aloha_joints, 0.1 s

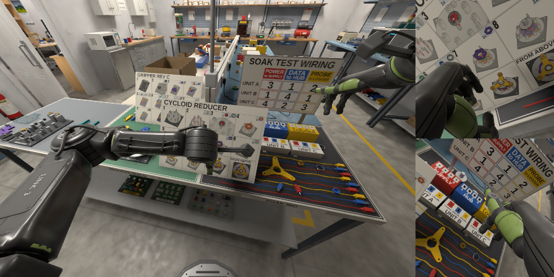R joints 141 72 -106 112 89 -89 45, 430 -346 1194, -1 -1 -100, 99 -13 0, 0, tips 55 104 74, 21 71 125, 4 133 118, -13 73 121, -40 122 86. L joints 86 19 -83 120 52 -99 91, 418 -13 999, 1 0 -100, -100 7 -1, 21, tips 16 -22 107, 17 -72 108, 6 -44 74, -10 -40 66, -21 -39 59. Torso joints 420. Base. Head 0 41. Camera 107 -3 1396, 75 0 -66, 0 -100 0
[1.498, 0.326, -1.444, 2.090, 0.901, -1.734, 1.589, 0.22, 0.016, -0.022, 0.107, 0.017, -0.072, 0.108, 0.006, -0.044, 0.074, -0.010, -0.040, 0.066, -0.021, -0.039, 0.059, 2.452, 1.249, -1.850, 1.951, 1.559, -1.552, 0.791, 0.00, 0.055, 0.104, 0.074, 0.021, 0.071, 0.125, 0.004, 0.133, 0.118, -0.013, 0.073, 0.121, -0.040, 0.122, 0.086, 0.420, 0.000, 0.000, 0.000, 0.001, 0.721]

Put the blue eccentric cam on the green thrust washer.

[1.498, 0.327, -1.444, 2.090, 0.901, -1.734, 1.589, 0.22, 0.016, -0.022, 0.106, 0.017, -0.072, 0.107, 0.006, -0.044, 0.074, -0.011, -0.040, 0.066, -0.021, -0.039, 0.059, 2.452, 1.249, -1.850, 1.951, 1.559, -1.552, 0.791, 0.00, 0.055, 0.104, 0.075, 0.021, 0.071, 0.125, 0.004, 0.133, 0.118, -0.013, 0.073, 0.121, -0.040, 0.123, 0.085, 0.420, -0.011, -0.056, -0.017, 0.003, 0.720]
